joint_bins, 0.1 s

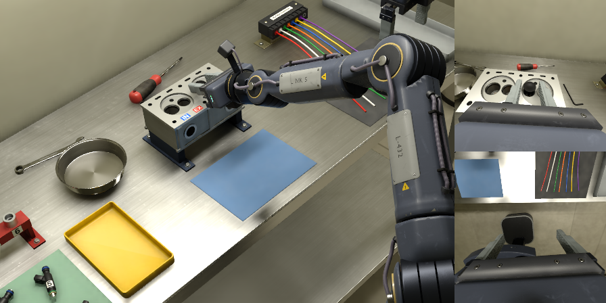R joints -1 5 15 96 -21 85 18, 388 -221 297, 0 0 -100, 0 -100 0, 110. L joints -51 77 -55 75 6 -9 34, 736 -21 133, 91 -6 -42, -7 -100 0, 36. Torso joints 533. Base. Camera -123 760 1050, 51 -50 -70, -74 -67 -6

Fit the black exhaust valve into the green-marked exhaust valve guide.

128 128 128 128 128 128 128 255 128 128 128 128 128 128 128 116 128 128 128 128
